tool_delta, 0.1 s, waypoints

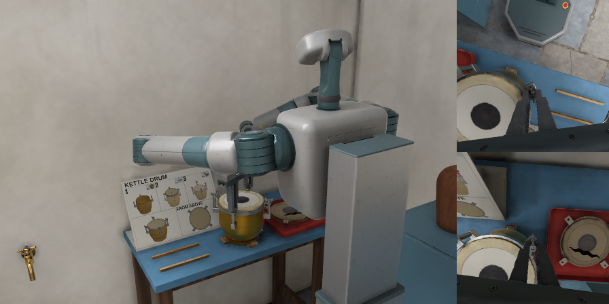R 70 746 1706, 0 100 0, 91 0 40, 14. L -3 746 1473, 0 100 -1, -59 -1 -81, 14. Base. Camera 950, -1 33 95, 100 3 0

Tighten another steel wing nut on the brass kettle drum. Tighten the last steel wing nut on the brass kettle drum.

R499499501500500569487 L501499500500500570486 B500499500
